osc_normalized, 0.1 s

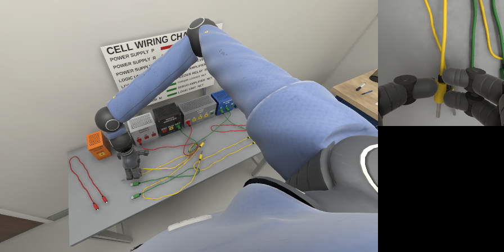R 536 56 54, -4 2 -100, -94 35 4, 5, tips 0 -16 159, 15 10 160, -15 14 161. Base. Head -26 52. Camera 126 -37 829, 56 -27 -79, -44 -90 0

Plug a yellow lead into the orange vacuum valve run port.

[0.036, 0.067, 0.053, 0.004, -0.009, -0.111, 1.00, 0.000, 0.000, 0.000, 0.000, 0.000, 0.000, 0.000, 0.000, 0.000, 0.000, 0.000, 0.000, 0.000, 0.000]
